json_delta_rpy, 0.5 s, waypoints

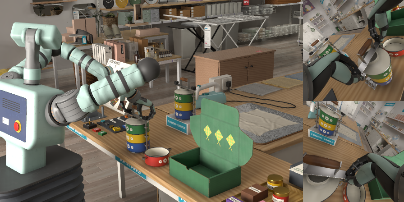R 504 -174 185, 13 17 -98, 79 -62 0, 20, tips 13 22 104, 17 55 105, 3 54 105. L 529 -32 185, -12 -16 -98, -83 56 1, 18, tips 14 -23 104, 18 -54 105, 3 -55 105. Base. Camera -775 -1477 812, 68 67 -29, 69 -72 -4

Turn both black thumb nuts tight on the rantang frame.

{"right": {"position": {"x": 0.9, "y": -0.2, "z": 0.2}, "rotation": {"roll": -0.1, "pitch": -0.1, "yaw": -17.0}, "grip": 0.26, "thumb": {"thumb_x": 0.3, "thumb_y": -1.1, "thumb_z": 0.0}, "index": {"index_x": -0.1, "index_y": 0.9, "index_z": 0.0}, "middle": {"middle_x": 0.0, "middle_y": 1.0, "middle_z": 0.0}}, "left": {"position": {"x": 1.5, "y": 0.6, "z": 0.0}, "rotation": {"roll": -0.9, "pitch": 0.1, "yaw": -17.2}, "grip": 0.24, "thumb": {"thumb_x": 0.3, "thumb_y": 1.1, "thumb_z": 0.0}, "index": {"index_x": 0.0, "index_y": -1.0, "index_z": 0.0}, "middle": {"middle_x": 0.0, "middle_y": -0.9, "middle_z": -0.1}}, "base": {"forward": -0.1, "left": 0.1, "turn_left": 0.0}}
